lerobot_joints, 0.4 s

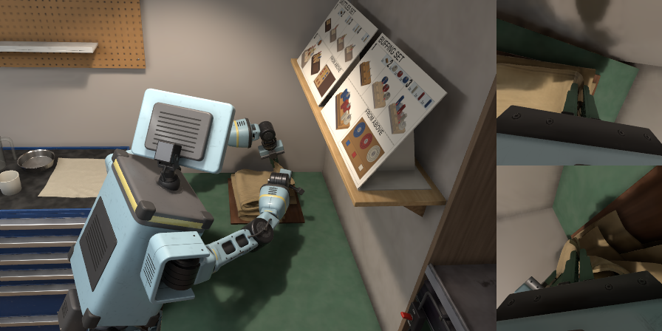R joints 102 -14 -62 41 -132 44 97, 714 187 101, 58 55 -60, -43 -42 -80, 5. L joints 119 30 -87 46 81 -75 89, 741 344 102, 32 4 -95, 90 -32 29, 8. Torso joints 377. Base. Camera -190 -1099 1241, 40 73 -56, 89 -45 4
{"right_j1.pos": 101.6, "right_j2.pos": -14.4, "right_j3.pos": -61.5, "right_j4.pos": 41.4, "right_j5.pos": -132.2, "right_j6.pos": 44.5, "right_j7.pos": 97.4, "right_grip.pos": 4, "left_j1.pos": 119.3, "left_j2.pos": 30.1, "left_j3.pos": -87.3, "left_j4.pos": 46.4, "left_j5.pos": 80.7, "left_j6.pos": -75.0, "left_j7.pos": 89.0, "left_grip.pos": 7, "t1.pos": 377.0, "forward.pos": 0.0, "left.pos": 0.0, "turn_left.pos": 0.0}

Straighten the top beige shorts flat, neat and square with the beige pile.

{"right_j1.pos": 101.5, "right_j2.pos": -15.6, "right_j3.pos": -61.9, "right_j4.pos": 39.1, "right_j5.pos": -132.4, "right_j6.pos": 44.6, "right_j7.pos": 97.2, "right_grip.pos": 0, "left_j1.pos": 117.9, "left_j2.pos": 30.7, "left_j3.pos": -87.1, "left_j4.pos": 47.3, "left_j5.pos": 80.2, "left_j6.pos": -73.6, "left_j7.pos": 89.5, "left_grip.pos": 4, "t1.pos": 377.0, "forward.pos": 0.0, "left.pos": -0.1, "turn_left.pos": 0.0}
